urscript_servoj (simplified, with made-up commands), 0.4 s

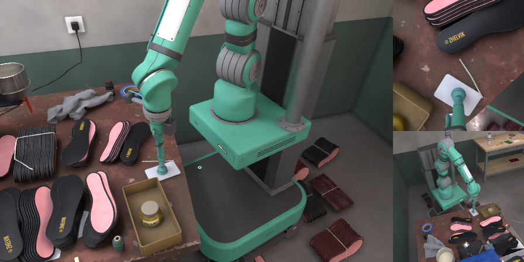R joints -19 5 10 130 -11 42 60, 402 115 0, 0 0 -100, -79 -61 0, 0. Torso joints 331. Camera 633 675 637, -41 -66 -63, -86 52 1
servoj([-0.3252, 0.0797, 0.1713, 2.2618, -0.1931, 0.7292, 1.0521])
rq_move(255)
set_torso([0.331])

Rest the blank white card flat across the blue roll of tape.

servoj([-0.3128, 0.0038, 0.1105, 2.2541, -0.2415, 0.9007, 0.9905])
